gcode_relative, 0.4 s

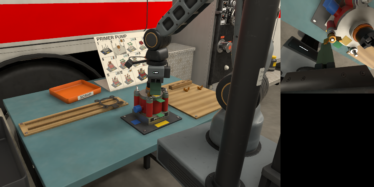R 328 107 145, 1 0 -100, 81 -58 1, 0. Base. Camera -316 538 466, 80 -46 -39, -49 -87 1

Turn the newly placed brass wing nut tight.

G91 G1 X32.7 Y28.8 Z0.2
